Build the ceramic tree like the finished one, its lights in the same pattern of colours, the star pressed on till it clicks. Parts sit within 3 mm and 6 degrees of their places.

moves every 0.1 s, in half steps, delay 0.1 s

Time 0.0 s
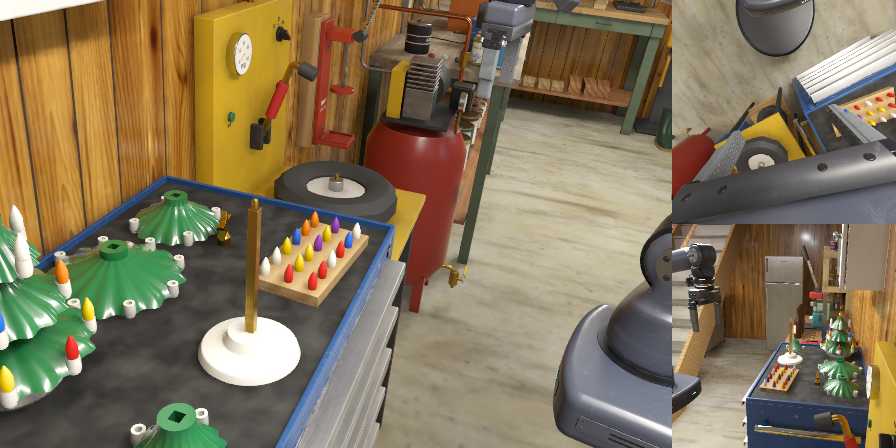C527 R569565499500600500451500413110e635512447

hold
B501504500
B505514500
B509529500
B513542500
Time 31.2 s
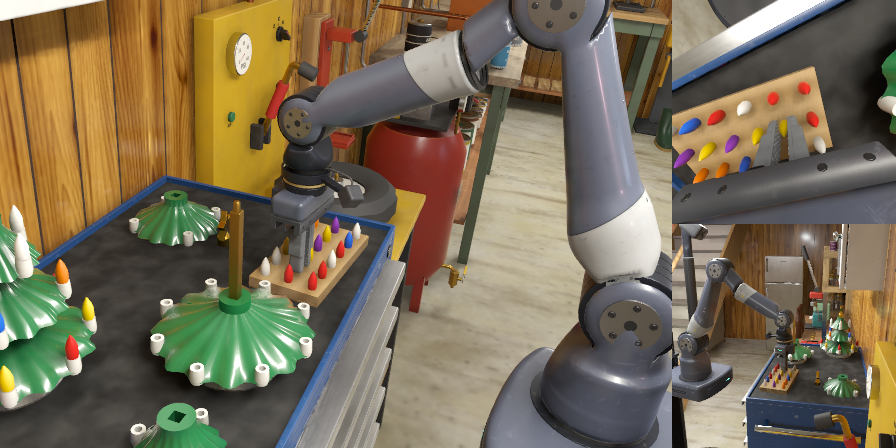C527 R499627458500600500458500409012e562521430

R498470498
R484454486
R466442470
R444438451
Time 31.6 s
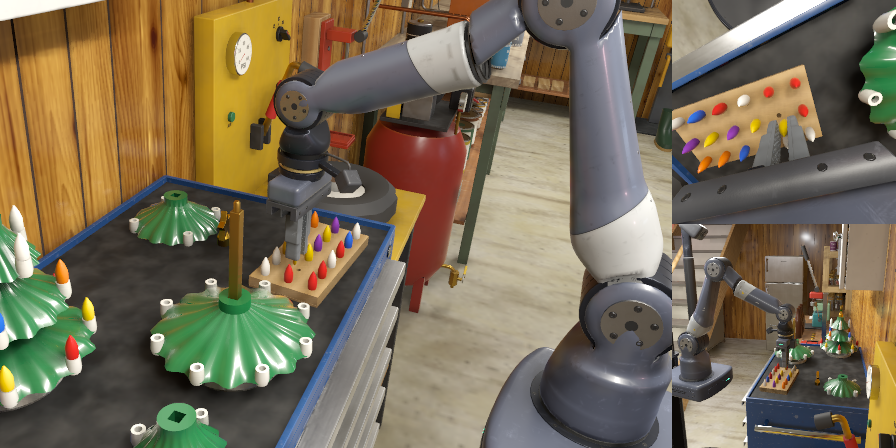C527 R495618455500600500458500409012e564520428

R427440434
R422450421
R424460411
R431474402
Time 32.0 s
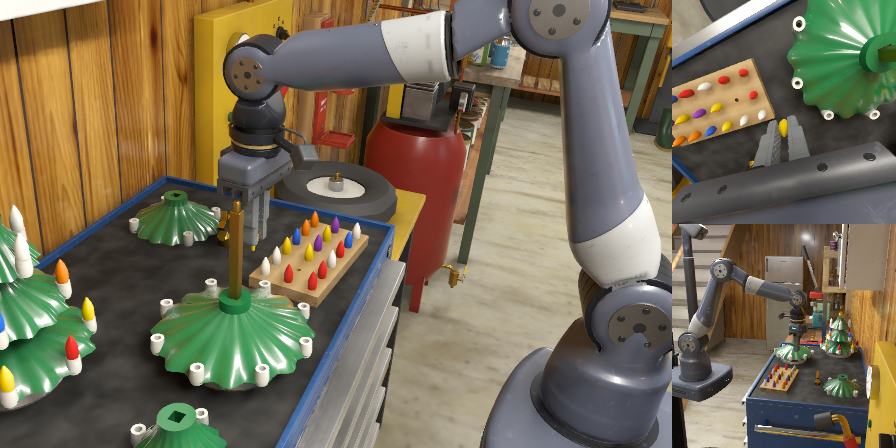C527 R478607439501600500458500409012e557523422

R439488397
R444502388
R452512389
R459516398
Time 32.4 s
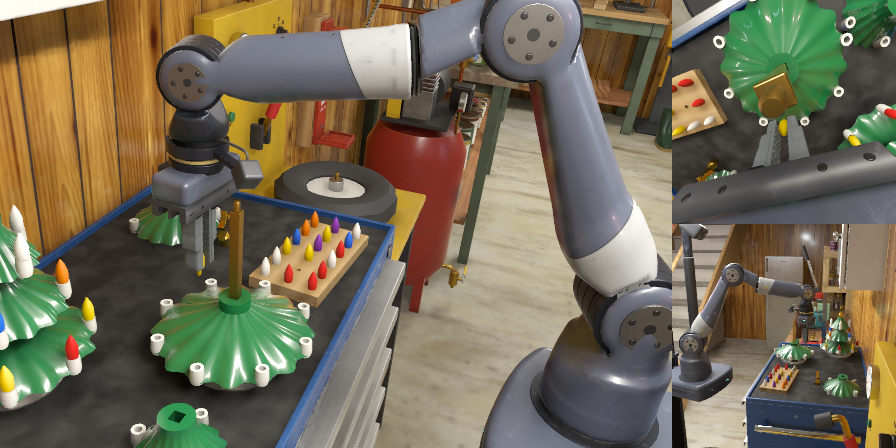C527 R467607419501600500458500409012e550527417

R467518413
R479518442
R490518465
R499510488
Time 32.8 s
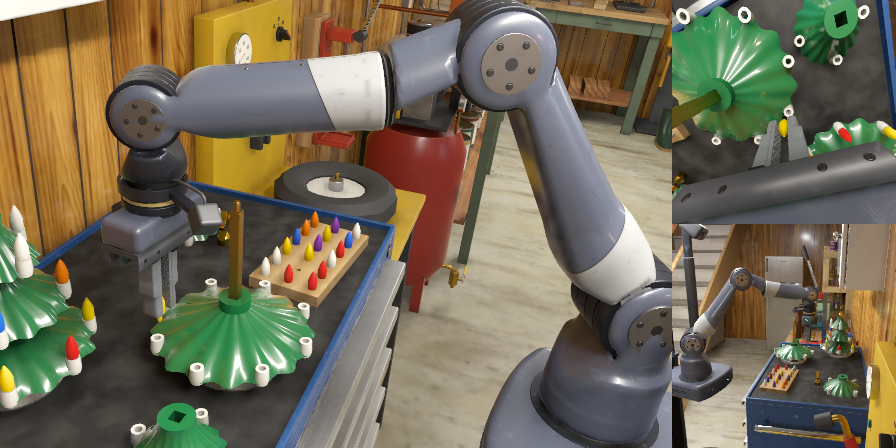C527 R460611402500600500458500409012e542533409

R502502498
hold
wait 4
R502498504
hold
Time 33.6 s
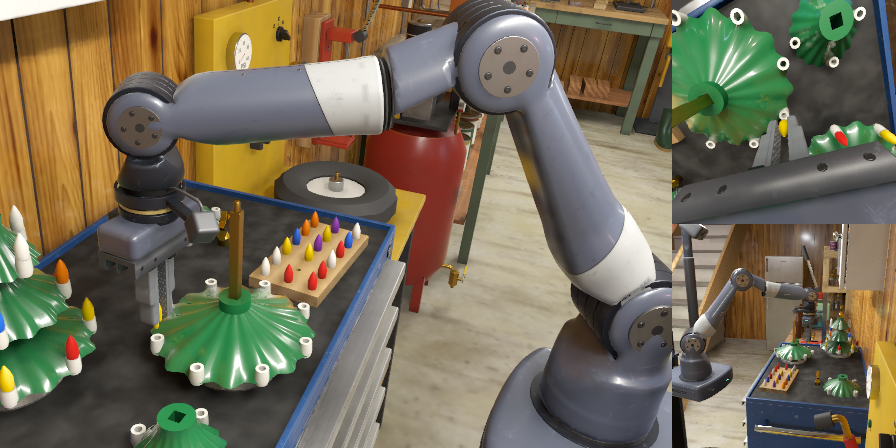C527 R460612401500600500458500409012e541533409

hold
hold
R504500500
R504504498
R504508498
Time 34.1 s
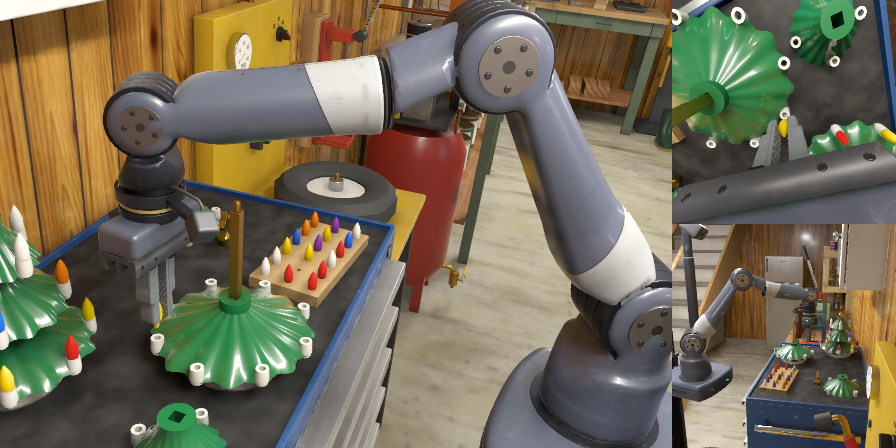C527 R460612401500600500458500409012e541533409

R504510500
R502510500
R502510500
R502510502
